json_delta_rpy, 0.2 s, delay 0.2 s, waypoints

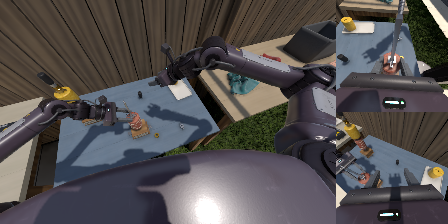R 534 -33 360, 52 55 -65, 72 -69 0, 68. L 441 134 218, 8 -78 -61, -99 -10 0, 44. Base. Camera 122 -13 741, 50 -10 -86, -19 -98 0

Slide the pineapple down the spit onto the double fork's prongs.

{"right": {"position": {"x": -0.3, "y": 1.1, "z": 0.4}, "rotation": {"roll": -0.1, "pitch": -0.5, "yaw": 0.1}}, "left": {"position": {"x": -5.4, "y": 62.6, "z": 29.1}, "rotation": {"roll": 1.5, "pitch": 0.0, "yaw": 4.9}, "grip": 0.43}, "base": {"forward": 0.2, "left": -0.3, "turn_left": 0.0}}
